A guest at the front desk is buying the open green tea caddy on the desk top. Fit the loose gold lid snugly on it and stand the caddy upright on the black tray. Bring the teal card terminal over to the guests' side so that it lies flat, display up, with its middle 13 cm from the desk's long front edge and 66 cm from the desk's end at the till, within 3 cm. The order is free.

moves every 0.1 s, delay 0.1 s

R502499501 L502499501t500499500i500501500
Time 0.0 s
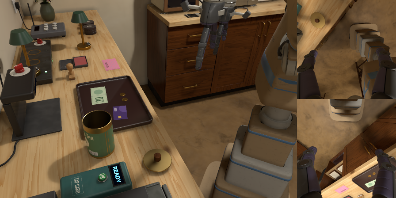C536 R573602479500600500455500410126t500426646i500574647e611524520 L544581411500600500544500590126t500575646i500426647e571513362

L499503498500498501500t500488500i500512500
L495509493500496503500i500512500e501503493
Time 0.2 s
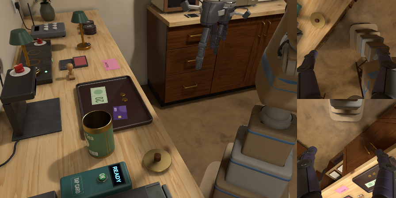C536 R573602479500600500455500410126t500426646i500574647e611524520 L544581411500600500544500590126t500573646i500427647e571513362

L488519485501493505500t500490500i500511500e499508485
L482529477501489507500t500493500i500511500
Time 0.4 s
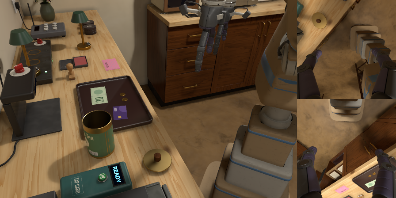C536 R573602479500600500455500410126t500426646i500574647e611524520 L542583410498600500542501591112t500565646i500436647e571514361

L478536473501486509500t500494500i500511500e492519476
R501499500 L476539471501485510500t500495500i500511500e494520477
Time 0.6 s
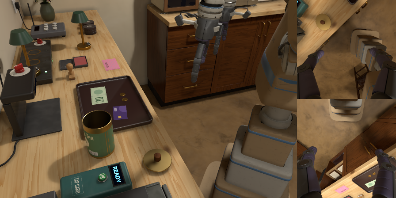C536 R574602479500600500455500410126t500426646i500574647e611524520 L538589405494600501535501594103t500560646i500441647e570517356

L476538472501485510500t500494500i500511500e493521479
L476538471501485510500t500493500i500511500e493520482
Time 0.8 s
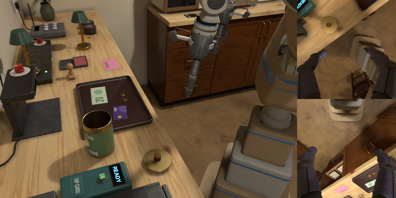C536 R573602478500600500455500410126t500426646i500574647e611524520 L531599397486599500522503598089t500556646i500450647e569521351

L475539471501485510500t500492500i500511500e491522482
L475539471501485511500t500492500i500511500
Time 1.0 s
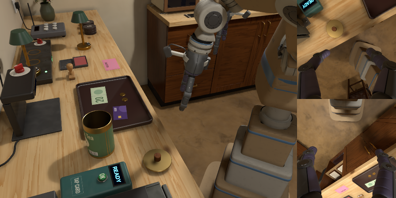C536 R573602479500600500455500410126t500426646i500574647e611524520 L525608391480598500511503599078t500551647i500457647e567525347

L476539470501485511500t500492500i500511500
L477538471501486510500t500492500i500505500
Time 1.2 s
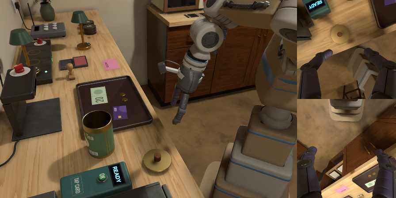C536 R573602479500600500455500410126t500426646i500574647e611524520 L521614387475597499503502600069t500547647i500461647e565531343

L480532476500488509500t500492500i500504500
L485523482500490507500t500489500
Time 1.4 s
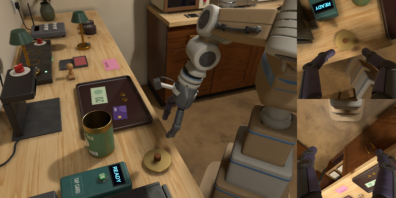C536 R573602478500600500455500410126t500426646i500574647e611524520 L515624379468595497491500600058t500541647i500467647e563538340

L492512490t500493499i500514497
L498503496499498502500t500495500i500501500
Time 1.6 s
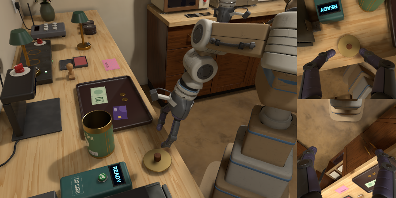C536 R573602478500600500455500410126t500426646i500574647e611524520 L511629376464593495484500599049t500535647i500468647e561542338

L501499499t500498500
Li500495501
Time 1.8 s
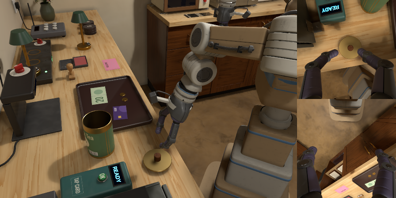C536 R573602479500600500455500410126t500426646i500574647e611524520 L511629376464593494484500599043t500532646i500473646e561543338

hold
hold
hold
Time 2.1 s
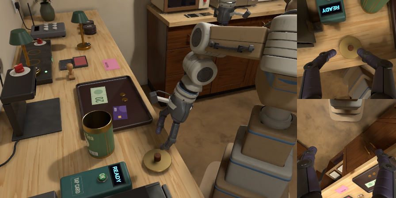C536 R573602478500600500455500410126t500426646i500574647e611524520 L511629375463593494484500599045t500531646i500470647e561543338

L502496501
hold
hold
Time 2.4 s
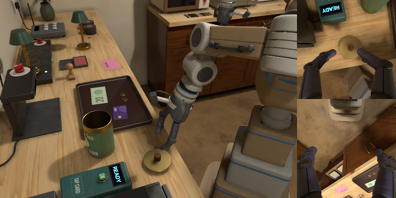C536 R573602478500600500455500410126t500426646i500574647e611524520 L511629376463593494484500599045t500531646i500469647e561543338

hold
L502499501
R502504500e494512500 L502504501e500503501
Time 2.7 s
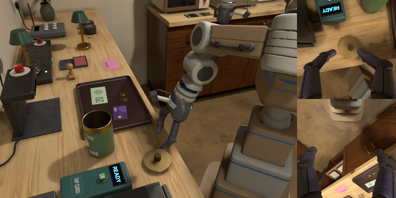C536 R573602479500600500455500410126t500426646i500574647e611524520 L511629376463593494484500599045t500531646i500469647e561543338

R502513501e488526502 L502512501e501509502
R502521501e486536502 L501519501e500515502
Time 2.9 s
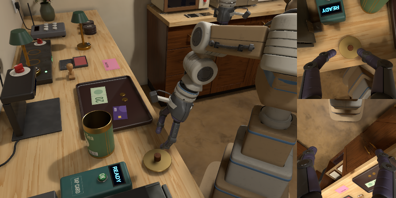C536 R573602478500600500455500411126t500426646i500574647e610526520 L511630376463593494484500599045t500531646i500469647e561543338

R502524501e489534501 L501523500e499518502
R502525500e494528500 L501524500e498520502
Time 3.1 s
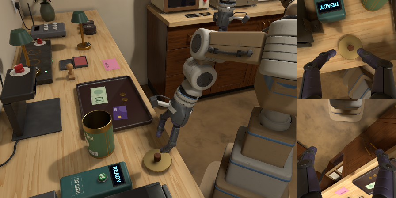C536 R573607479500600500455500411126t500426646i500574647e607533521 L511634376463593494484500599045t500531646i500469647e561546339

R502523500e497524499 L502522500e499520502
R502515500e501518497 L502514501e502517501
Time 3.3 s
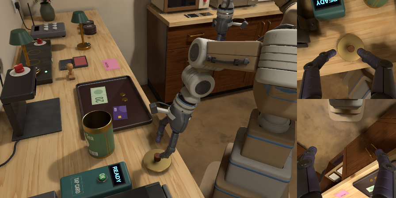C536 R573613479500600500455500410126t500426646i500574647e605539522 L511640376463593493484500599045t500531646i500469647e560550339

Re502510497 Le503509501
hold
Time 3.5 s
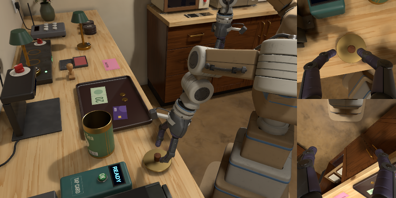C536 R573617478500600500455500410126t500426646i500574647e606543522 L511644376463593494484500599045t500531646i500469647e561554339

hold
hold
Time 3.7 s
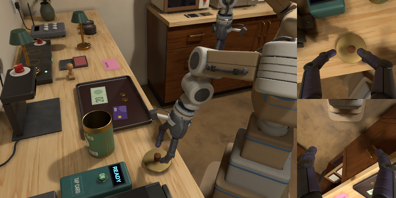C536 R573617478500600500455500410126t500426646i500574647e606544521 L511644376463593494484500599045t500531646i500469647e562554339

hold
L500501503
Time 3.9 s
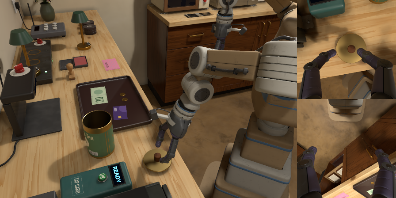C536 R573617478500600500455500410126t500426646i500574647e606544521 L511644376463593494484500599045t500531646i500469647e561554339

L499502506
L498502507
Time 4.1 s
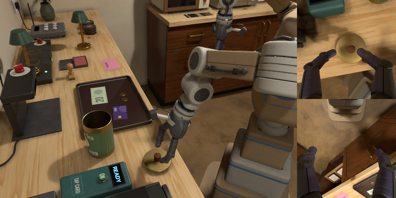C536 R573617478500600500455500410126t500426646i500574647e606544521 L511644376463593494484500599045t500531646i500469647e561554340

L498503508t500494500i500505500
R502499501 L499509505
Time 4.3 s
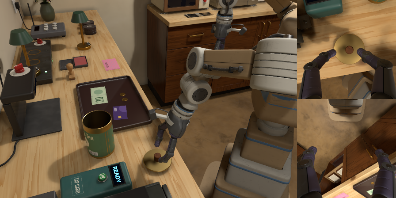C536 R573617478500600500455500410126t500426646i500574647e606544521 L511645377463593493484500599045t500531646i500469647e559553342

L501514502t500494500i500505500
L502516500501500500500t500496499i500505499
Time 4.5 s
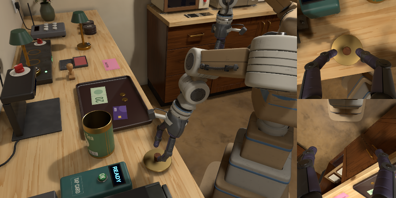C536 R573617479500600500455500410126t500426646i500574647e606544521 L510647379463593493484501599038t500527646i500473647e557554343

L502514500t500492498i500512497
L501508500t500501500i500501500
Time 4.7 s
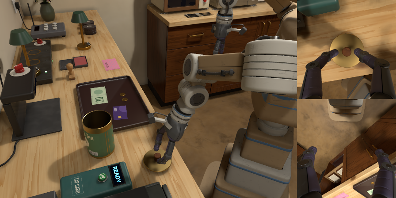C536 R573617479500600500455500410126t500426646i500574647e606544521 L510650379464593494484500599033t500524646i500475647e556556343

Lt500502501
Lt500504501
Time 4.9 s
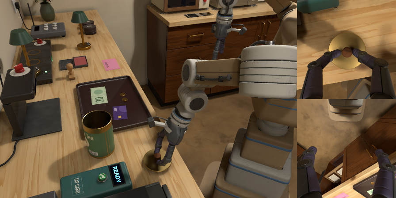C536 R573617478500600500455500410126t500426646i500574647e606544521 L510653379464593494484500599023t500521645i500481645e555557343

Lt500497501i500503501
hold
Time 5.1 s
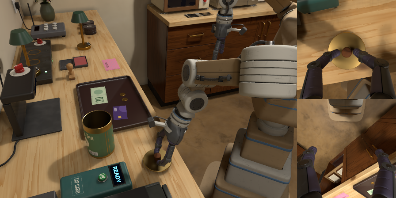C536 R573617479500600500455500410126t500426646i500574647e606544521 L510653379463593494484500599028t500523646i500478646e555557343

Lt500495500
Lt500494500i500505500
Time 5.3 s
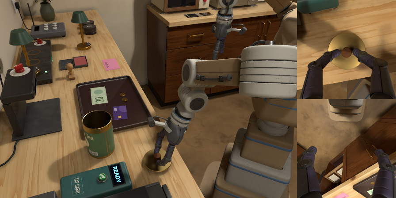C536 R573617479500600500455500410126t500426646i500574647e606544521 L510653379463593494484500599026t500522646i500479646e555557343

Lt500494500i500505500
L502500500t500500499i500505500
